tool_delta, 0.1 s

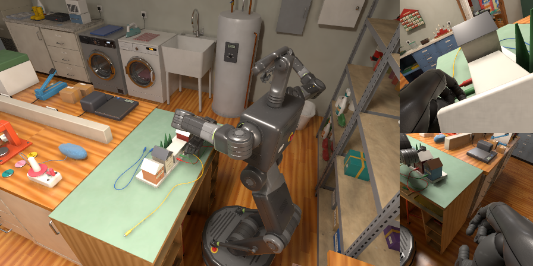R 468 734 1441, -7 92 -40, -99 0 16, 8, tips 18 30 106, 18 64 108, 6 43 74, -10 40 66, -22 39 60. L -58 964 996, -40 90 -19, 37 35 86, 0, tips 20 -35 106, 19 -55 108, 7 -46 63, -10 -44 56, -22 -42 51. Base. Camera 1865, 1 63 78, 100 -2 0

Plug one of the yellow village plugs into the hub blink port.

R500501500500500500501t500499500i500500500m500500500r500500500l500500500 L496494503500502502501t504479486i505519487m500500500r500500500l500500500 B500500500
